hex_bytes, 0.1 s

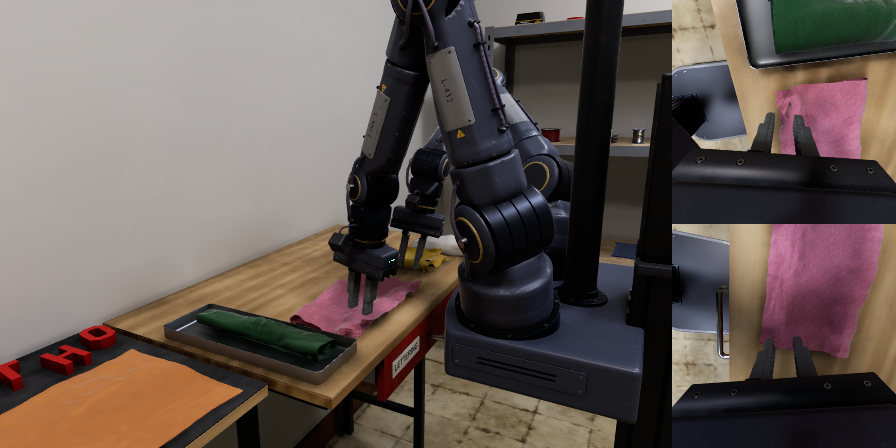R 154 357 1080, -22 97 -7, -92 -19 34, 23. L 34 360 853, -11 99 10, -73 -15 67, 23. Base. Camera 1219, -1 24 97, 100 3 0

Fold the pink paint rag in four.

83F8757ED8347F574BC3A81780E7E480C7E58B7C96800800800
